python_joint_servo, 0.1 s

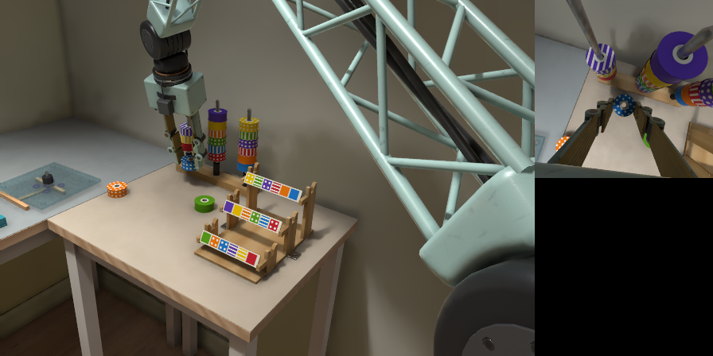R joints 30 59 74 -19 38 63, 871 -568 92, 5 -26 -96, -98 -18 -1, 50. Torso joints 182. Base. Camera 100 252 596, 48 -76 -44, -83 -56 7
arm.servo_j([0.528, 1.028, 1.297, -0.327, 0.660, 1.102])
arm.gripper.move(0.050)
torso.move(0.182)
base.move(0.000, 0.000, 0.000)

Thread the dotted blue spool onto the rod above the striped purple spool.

arm.servo_j([0.527, 0.994, 1.242, -0.291, 0.753, 1.047])
arm.gripper.move(0.046)
